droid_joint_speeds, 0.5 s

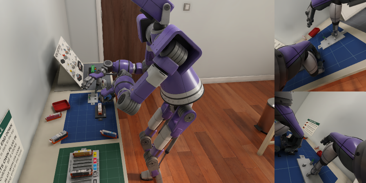R joints 11 19 9 102 91 -58 -74, 435 -165 73, 41 50 -77, 49 59 64, 96, tips 15 -12 123, 21 106 124, 4 106 125, -13 107 122. L joints 58 6 -93 103 -2 -100 96, 343 -97 10, 6 1 -100, -99 -8 -6, 4, tips 18 -33 106, 18 -61 108, 6 -43 74, -10 -40 66. Torso joints 479. Base. Camera 360 1001 773, -16 -84 -52, -98 17 4

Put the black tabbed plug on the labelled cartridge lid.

[0.00, 0.00, 0.00, 0.00, 0.00, 0.00, 0.00, 0.00, 0.000, 0.000, 0.000, 0.000, 0.000, 0.000, 0.000, 0.000, 0.000, 0.000, 0.000, 0.000, -0.06, -0.04, 0.01, -0.11, -0.04, 0.02, 0.06, 0.96, 0.000, 0.000, 0.000, 0.000, 0.000, 0.000, 0.000, 0.000, 0.000, 0.000, 0.000, 0.000, 0.000, 0.000, 0.000, 0.000]
